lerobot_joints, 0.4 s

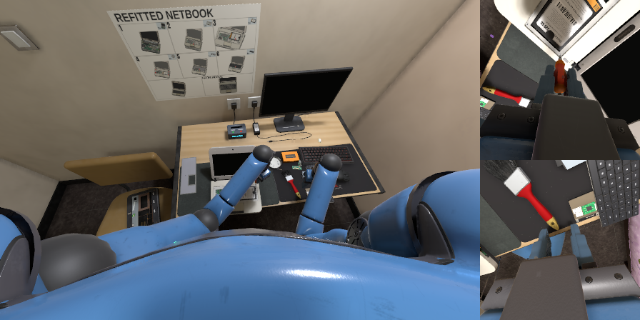R joints 28 -5 115 0 -110 -18, 358 -364 855, -1 1 -100, -18 -98 -1, 32. L joints -45 19 87 0 -106 168, 409 -116 868, -1 0 -100, 84 54 0, 20. Torso joints 705. Base. Head -5 60. Camera 97 -6 1614, 49 -4 -87, -8 -100 0
{"right_j1.pos": 28.2, "right_j2.pos": -5.0, "right_j3.pos": 115.0, "right_j4.pos": 0.2, "right_j5.pos": -110.5, "right_j6.pos": -17.5, "right_grip.pos": 35, "left_j1.pos": -45.2, "left_j2.pos": 19.0, "left_j3.pos": 87.1, "left_j4.pos": 0.1, "left_j5.pos": -106.5, "left_j6.pos": 168.0, "left_grip.pos": 21, "t1.pos": 705.2, "forward.pos": 0.0, "left.pos": 0.0, "turn_left.pos": 0.0, "pan.pos": -4.6, "tilt.pos": 60.2}

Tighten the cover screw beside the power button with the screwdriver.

{"right_j1.pos": 28.2, "right_j2.pos": -5.0, "right_j3.pos": 115.0, "right_j4.pos": 0.2, "right_j5.pos": -110.4, "right_j6.pos": -17.5, "right_grip.pos": 35, "left_j1.pos": -45.2, "left_j2.pos": 19.0, "left_j3.pos": 86.3, "left_j4.pos": 0.1, "left_j5.pos": -105.6, "left_j6.pos": 167.8, "left_grip.pos": 0, "t1.pos": 705.3, "forward.pos": 0.0, "left.pos": 0.0, "turn_left.pos": 0.0, "pan.pos": -4.7, "tilt.pos": 60.2}
